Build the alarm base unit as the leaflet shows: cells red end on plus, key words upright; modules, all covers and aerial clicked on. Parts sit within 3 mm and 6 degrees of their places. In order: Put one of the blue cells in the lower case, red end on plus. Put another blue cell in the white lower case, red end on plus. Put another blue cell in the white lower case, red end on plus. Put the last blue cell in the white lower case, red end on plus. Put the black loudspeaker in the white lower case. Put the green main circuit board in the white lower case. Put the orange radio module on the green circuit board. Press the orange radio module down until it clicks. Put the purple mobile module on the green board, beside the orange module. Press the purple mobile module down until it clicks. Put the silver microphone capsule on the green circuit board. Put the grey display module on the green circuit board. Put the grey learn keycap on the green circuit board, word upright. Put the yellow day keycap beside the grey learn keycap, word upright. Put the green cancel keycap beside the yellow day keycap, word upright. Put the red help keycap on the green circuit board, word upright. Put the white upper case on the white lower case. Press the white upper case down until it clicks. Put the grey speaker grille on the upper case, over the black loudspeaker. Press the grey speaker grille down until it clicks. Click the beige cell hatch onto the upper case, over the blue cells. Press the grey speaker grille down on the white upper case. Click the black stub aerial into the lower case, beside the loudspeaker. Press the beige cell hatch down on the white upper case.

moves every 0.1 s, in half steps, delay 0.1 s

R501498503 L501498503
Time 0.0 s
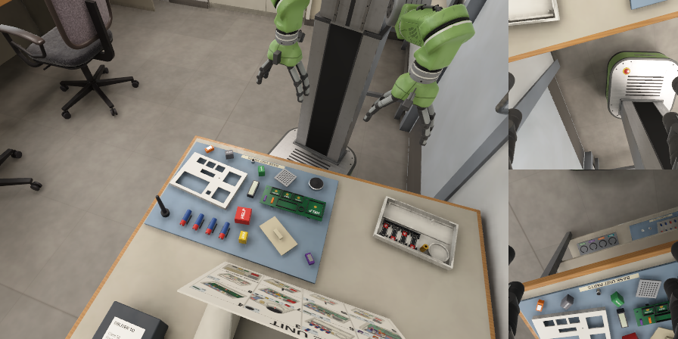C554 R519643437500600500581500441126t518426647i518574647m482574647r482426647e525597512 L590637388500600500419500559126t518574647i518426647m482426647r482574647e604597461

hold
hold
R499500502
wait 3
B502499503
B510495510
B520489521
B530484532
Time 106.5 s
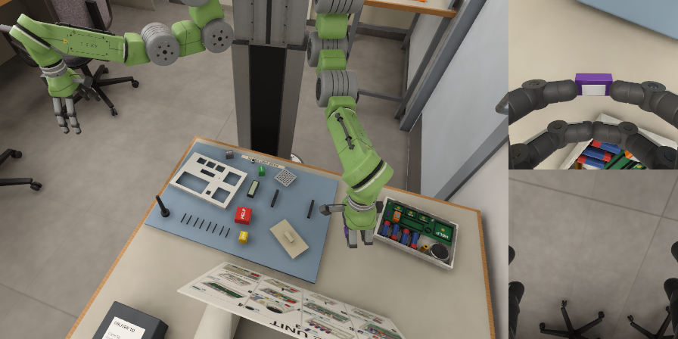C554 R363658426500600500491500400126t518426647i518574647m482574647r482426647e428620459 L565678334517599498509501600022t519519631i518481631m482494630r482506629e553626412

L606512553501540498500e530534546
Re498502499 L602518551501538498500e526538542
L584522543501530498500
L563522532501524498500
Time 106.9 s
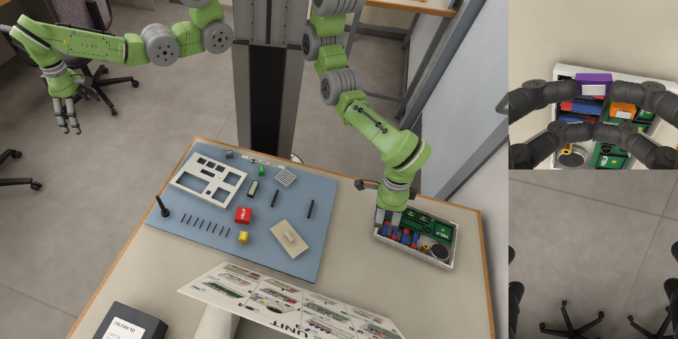C554 R363658426500600500491500400126t518426647i518574647m482574647r482426647e428621459 L587680345515599493538501592022t519519631i518481631m482494630r482506629e559633423

L538518519501514498500
L518510510501506498500
L507504505
Li500510494m500507496
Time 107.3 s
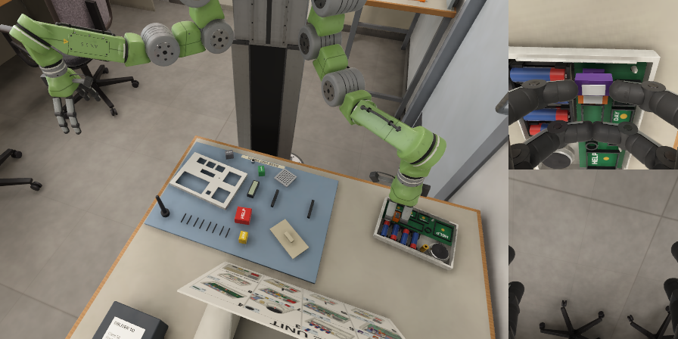C554 R363658426500600500491500400126t518426647i518574647m482574647r482426647e428621459 L597684349515599491549500587022t519519631i518481631m482494630r482506629e562636426

hold
hold
L500502500
L498506499
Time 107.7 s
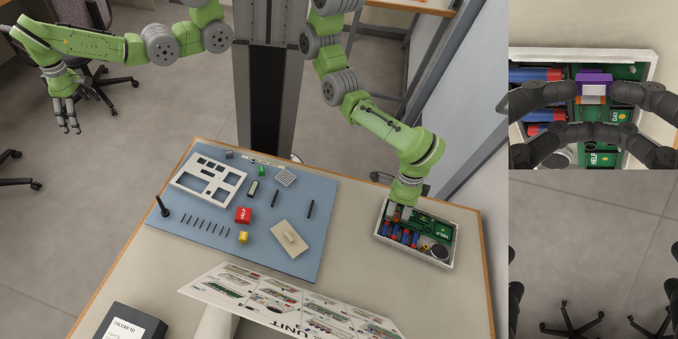C554 R363658426500600500491500400126t518426647i518574647m482574647r482426647e428621459 L597684349515598491549500587022t519519631i518481631m482494630r482506629e562637426

L498510499
L498512499
L500512500
L501508503t500495498i500507497m500505498r500495498
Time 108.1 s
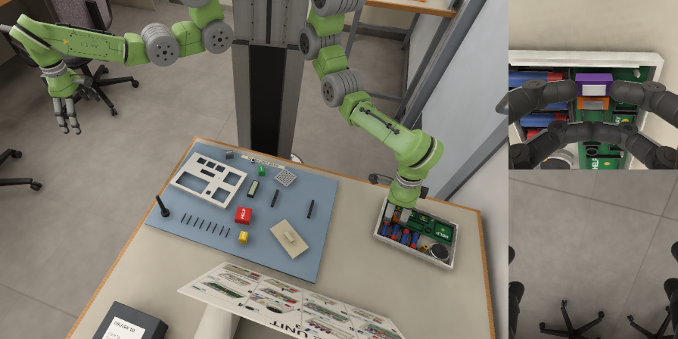C554 R363658426500600500491500400126t518426647i518574647m482574647r482426647e428621459 L596687349515598492549500587022t519519631i518481631m482494630r482506629e561637426

L501504503t500498499i500503499m500502499r500498499
L501504503t500501500i500499500m500499500r500501500
Lt500502500i500498500
L499500502502500501500t500503500i500497500m500498500r500502500
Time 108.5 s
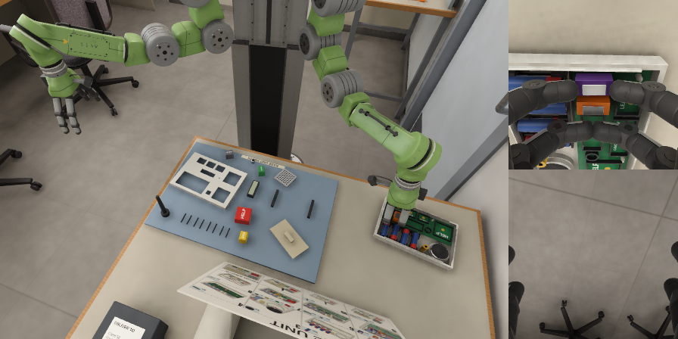C554 R363658426500600500491500400126t518426647i518574647m482574647r482426647e428621459 L596688349515598491549500587023t519519631i518481631m482493630r482507630e561638426

L500500500t500503500i500497500m500497500r500503500
Lt500505500i500494500m500490500r500510500
Li500494500m500486500r500514500
L501498503t500501500i500497500r500512501
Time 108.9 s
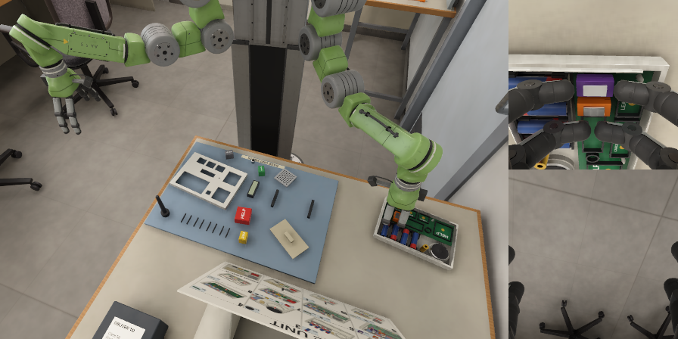C554 R363658426500600500491500400126t518426647i518574647m482574647r482426647e428621459 L596688349515599492549499587030t519523631i518477631m482489630r482511630e562638426

Lt500499500i500501500m500492501
Li500503500
L501496503
L501494503t500499500r500501500
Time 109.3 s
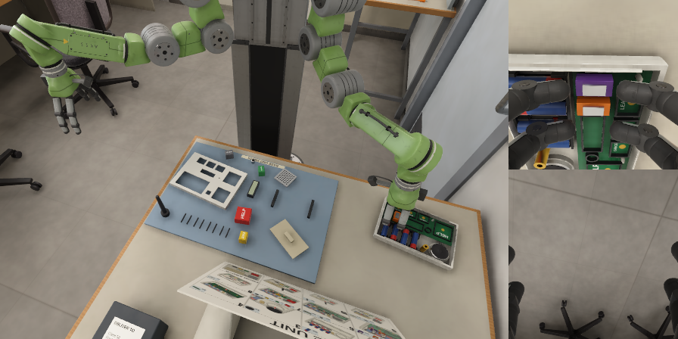C554 R363658426500600500491500400126t518426647i518574647m482574647r482426647e428621459 L596688349515599492549499587033t519524631i518475631m482477631r482522631e562638426

L502494501
L500494500t500497500i500502500m500503500r500498500
L500494500501500503500t500495500i500505500m500505500r500495500
L501496503502500505500i500505500m500505500r500495500
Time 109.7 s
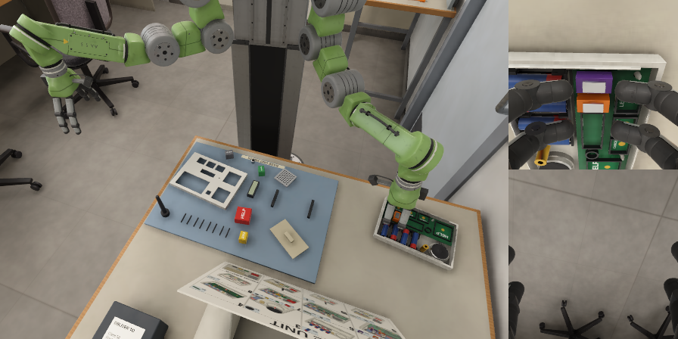C554 R363658426500600500491500400126t518426647i518574647m482574647r482426647e428621459 L596687349515599492549499587030t519523631i518477631m482477631r482523631e562637426

L502498501503500508500t500496500i500505500m500505500r500495500
L504498502504500511500i500505500m500505500r500495500
L504500502504500511500t500497500i500505500m500505500r500495500
L502498501504500511500t500497500i500505500m500505500r500495500
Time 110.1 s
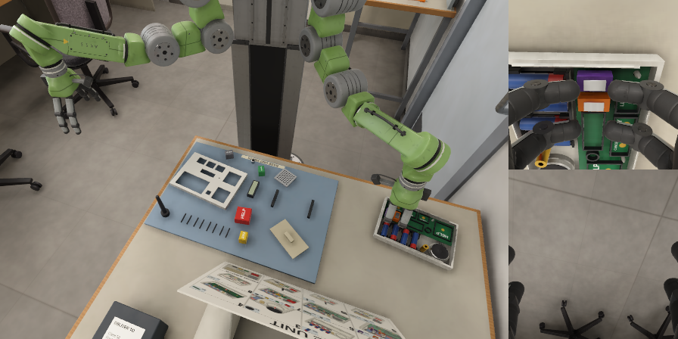C554 R363658426500600500491500400126t518426647i518574647m482574647r482426647e428621459 L596687349510599495549500587019t519518631i518483631m482483631r482516631e563635424

L501500503506498511500t500496500i500505500m500505500r500495500
L503500503506498511500t500496500i500505500m500505500r500495500
L501506503t499496500i500505500m500505500r500495500
L500512500503500503500t499496500i500505500m500505500r500495500
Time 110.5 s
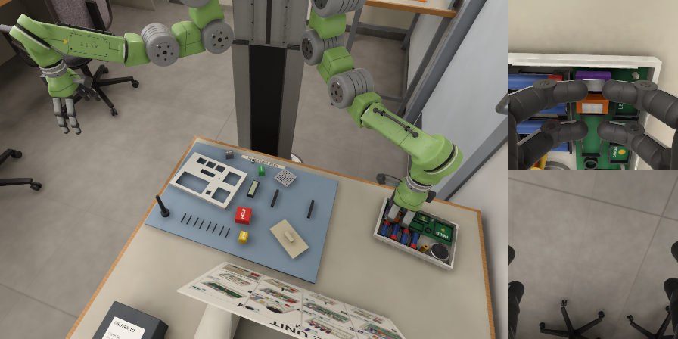C554 R363658426500600500491500400126t518426647i518574647m482574647r482426647e428621459 L597687349502600499548500588009t519513631i518489631m482489631r482511631e566633420

L501518503t500496500i500505500m500505500r500495500
L501524503t500496500i500504500
L501528503m500503499
L501530503t500497501
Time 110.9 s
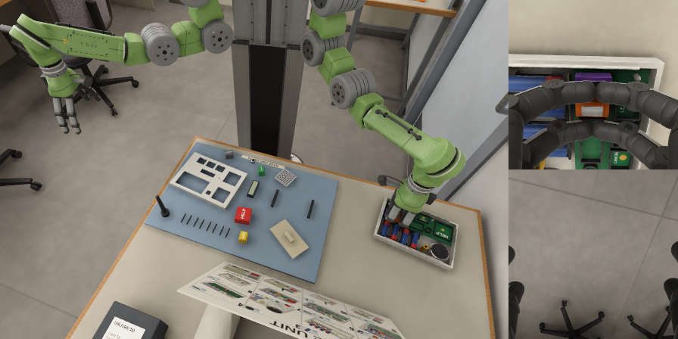C554 R363658427500600500491500400126t518426647i518574647m482574647r482426647e428621459 L597688349500600500548500588000t518508629i518495629m482493632r482507632e566633419

L500530504
hold
Li500502502
hold
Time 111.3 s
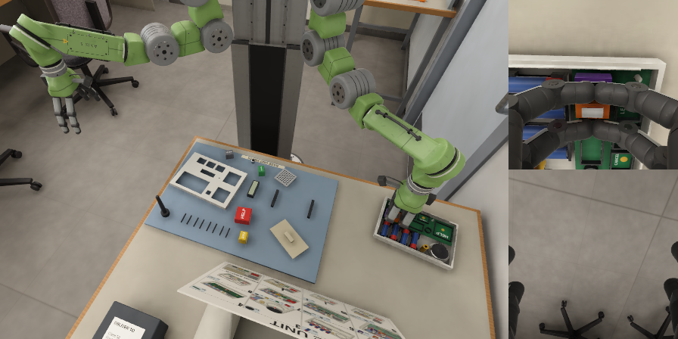C554 R363658427500600500491500400126t518426647i518574647m482574647r482426647e428621459 L597689349500600500549501587000t518507628i518494628m482493632r482506632e567633419

Li500499503
L501520503t500503502i500498502
L499510502t500498499i500506497m500510493r500490493
L499488502t500492495i500515491m500519486r500481486
L498464504t500487492i500521486m500525480r500475480
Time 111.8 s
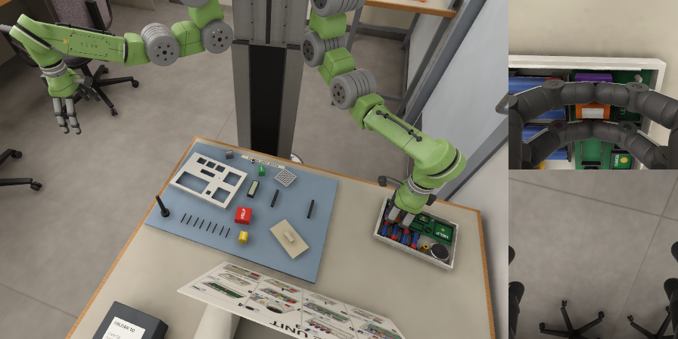C554 R363658426500600500491500400126t518426647i518574647m482574647r482426647e428621459 L596689349499600501548500588000t518507628i518495628m482494631r482506631e567633419

L486444503498500499500
L466442503i500519486
L436458501500502500500t500492495i500513491m500517487r500483487
L411478499t500501500i500500498m500503496r500497496
